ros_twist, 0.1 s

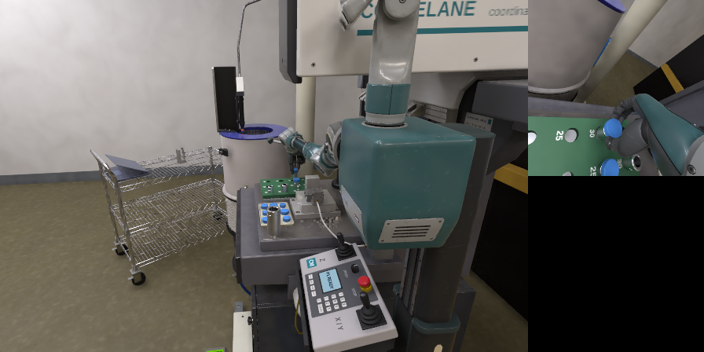R 107 -880 85, -2 -1 -100, -47 -88 2, 30, tips 15 25 125, 24 70 126, 6 69 125, -10 43 57, -22 42 52. Base. Camera 293 559 610, -2 -93 -36, -100 3 -3

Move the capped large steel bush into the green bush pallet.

twist: {linear: {x: -0.001, y: -0.001, z: -0.023}, angular: {x: 0.00, y: 0.06, z: 0.00}}
gripper: {position: 0.014}
thumb: {thumb_x: 0.000, thumb_y: 0.000, thumb_z: 0.000}
index: {index_x: 0.000, index_y: 0.000, index_z: 0.000}
middle: {middle_x: 0.000, middle_y: 0.000, middle_z: 0.000}
ring: {ring_x: 0.000, ring_y: 0.000, ring_z: 0.000}
little: {little_x: 0.000, little_y: 0.000, little_z: 0.000}
cmd_vel: {linear: {x: 0.000, y: 0.000}, angular: {z: 0.00}}
